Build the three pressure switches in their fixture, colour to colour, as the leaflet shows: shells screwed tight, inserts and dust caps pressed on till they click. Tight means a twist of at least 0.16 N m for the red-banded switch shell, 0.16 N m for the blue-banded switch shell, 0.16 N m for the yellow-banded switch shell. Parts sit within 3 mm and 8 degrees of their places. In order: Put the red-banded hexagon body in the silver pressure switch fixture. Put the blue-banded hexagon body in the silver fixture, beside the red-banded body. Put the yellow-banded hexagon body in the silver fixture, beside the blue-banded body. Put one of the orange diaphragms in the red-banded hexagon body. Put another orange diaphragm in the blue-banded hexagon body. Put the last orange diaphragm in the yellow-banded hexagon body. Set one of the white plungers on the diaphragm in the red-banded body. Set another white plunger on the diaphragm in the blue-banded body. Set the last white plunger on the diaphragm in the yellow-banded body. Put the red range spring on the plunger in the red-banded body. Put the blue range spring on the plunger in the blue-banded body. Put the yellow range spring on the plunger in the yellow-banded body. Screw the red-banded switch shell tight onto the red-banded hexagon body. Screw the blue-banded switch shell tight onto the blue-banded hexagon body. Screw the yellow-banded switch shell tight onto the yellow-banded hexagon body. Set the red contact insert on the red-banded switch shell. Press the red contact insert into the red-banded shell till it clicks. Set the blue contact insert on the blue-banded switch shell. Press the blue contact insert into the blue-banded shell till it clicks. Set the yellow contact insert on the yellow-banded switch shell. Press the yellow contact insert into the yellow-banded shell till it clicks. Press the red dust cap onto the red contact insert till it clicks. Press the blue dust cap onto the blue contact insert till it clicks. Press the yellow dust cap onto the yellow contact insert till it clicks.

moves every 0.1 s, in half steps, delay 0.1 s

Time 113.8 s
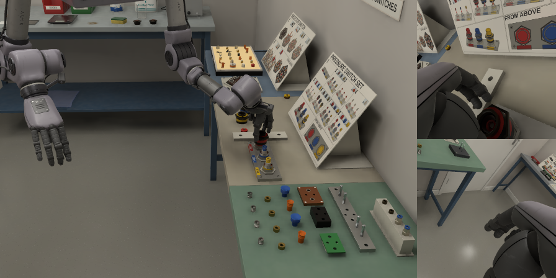C529 R404644490500600500556500417096t515488623i526605624m505606625r484606622l460602603e349620575 L548681581501600499447499415062t515492624i524414626m505415625r489460566l473462559e476624618

L500500500501500503500
hold
hold
L499502502t500499500i500501500m500502500
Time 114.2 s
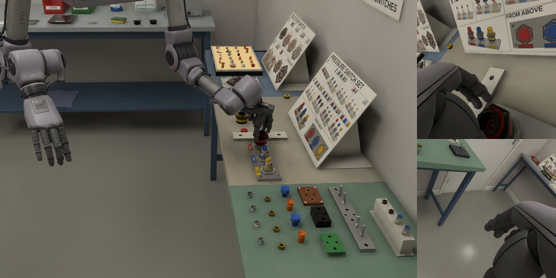C529 R404644490500600500556500417096t515488623i526605624m505606625r484606622l460602603e348620575 L547681581499600500449500414062t515492624i524414626m505415625r489460566l473462559e477624617

L500504500500502500500t500496500i500504500m500505500
L500504500500498500500
L500504500500494500500t500496500i500504500m500505500
L500502500500494500500t500496500i500505500m500505500
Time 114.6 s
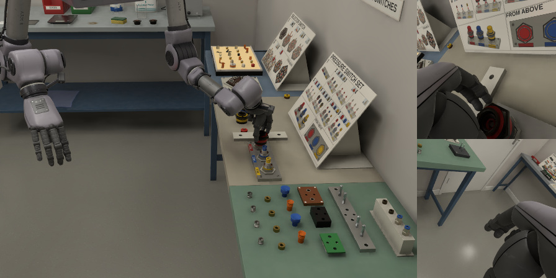C529 R404644490500600500556500417096t515488623i526605624m505606625r484606622l460602603e348620575 L547681581499600500450500414055t515488624i524418626m505419625r489460566l473462559e477624617

L500502500t500496500i500505500m500505500
L500500500500498500500t500496500i500505500m500505500
L500500500500504500500t500501500i499506500m500500501
L500500500500540500500t500499500i500501500m500501500
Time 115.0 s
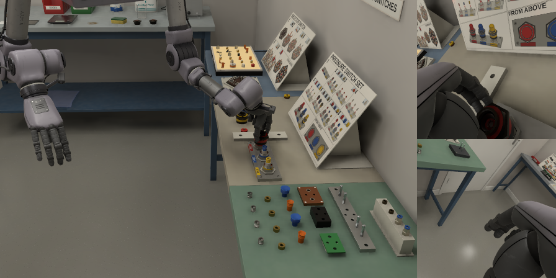C529 R404644490500600500556500417096t515488623i526605624m505606625r484606622l460602603e348620575 L547682581499600500452500413048t515486625i523422626m505423625r489460566l473462559e478624616

L498502499500582500500t501489499i500504499m500505499r500500499l500500499
L497502501500602500500t502478496i499508498m500510497r500500497l500500497
L500500500498604499500t502473494i499513497m500512496
L500500500498606499500r500500497
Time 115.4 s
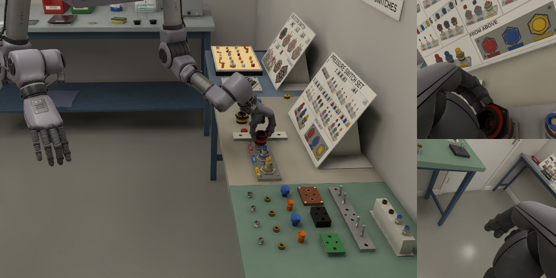C529 R404644490500600500556500417096t515488623i526605624m505606625r484606622l460602603e348620575 L547682581499600501411499454046t515484624i523423625m505424625r489460564l473462557e471625626

L499500502498606499500t501474494i499515497m500514496r500500497l500500498
L499498502498606499500l500500498
L499498502498604499500r500500497l500500498
L499500502498606499500r500499497l500499498
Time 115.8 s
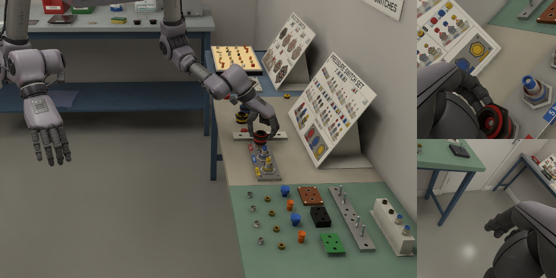C529 R404644490500600500556500417096t515488623i526605624m505606625r484606622l460602603e348620575 L547682581499600501405499531045t515484624i523423625m505424625r489460561l473462555e469623646

L499500502498604499500
L501500503497604501500t502474494r500499497l500499498
L501500503499604502500
L501500503499606502500
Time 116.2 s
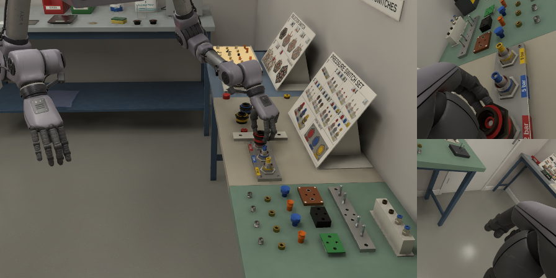C529 R404644490500600500556500417096t515488623i526605624m505606625r484606622l460602603e348620575 L547682581501600501453499588045t515484624i523423625m505424625r488459557l473461553e483617662

L501500503499606502500r500499499l500499499
L501500503499606502500
L501500503499606502500
L501500503501604503500
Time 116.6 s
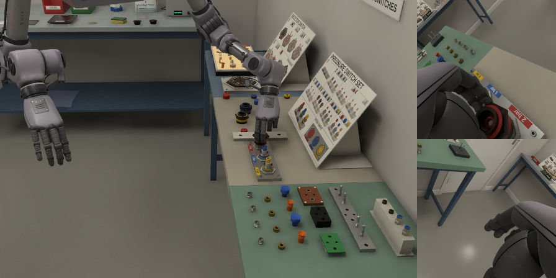C529 R404644490500600500556500417096t515488623i526605624m505606625r484606622l460602603e348620575 L547682581501600500520499598045t515484624i523423625m505424625r488458556l472460551e503610662

L501498503501604503500
L502500501501606503500
L504500501502604501500
L502498501502606501500
